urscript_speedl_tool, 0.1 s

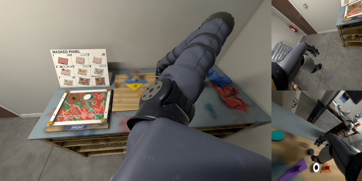R 164 563 427, 0 100 0, -18 0 -98, 41, tips 15 18 124, 23 74 126, 6 75 125, -10 40 66, -21 39 60. L -493 257 -386, 0 100 0, 72 0 -70, 34, tips 15 -22 124, 24 -72 126, 6 -71 125, -10 -40 66, -22 -39 60. Base. Head -66 49. Camera 1498, 0 75 66, 100 0 0

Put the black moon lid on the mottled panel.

speedl(in_tool([0.001, 0.002, 0.093, 0.00, 0.00, 0.00]), a=5) # right
rq_move(148) # right
set_thumb([0.000, 0.016, 0.000]) # right
set_index([0.000, 0.000, 0.000]) # right
set_middle([0.008, -0.015, 0.000]) # right
set_ring([0.000, 0.000, 0.000]) # right
set_little([0.000, 0.000, 0.000]) # right
speedl(in_tool([0.000, 0.000, 0.000, 0.00, 0.00, 0.00]), a=5) # left
rq_move(164) # left
set_thumb([0.000, 0.000, 0.000]) # left
set_index([0.000, 0.000, 0.000]) # left
set_middle([0.000, 0.000, 0.000]) # left
set_ring([0.000, 0.000, 0.000]) # left
set_little([0.000, 0.000, 0.000]) # left
set_base([0.000, 0.000, 0.00])
set_head([0.00, 0.00])
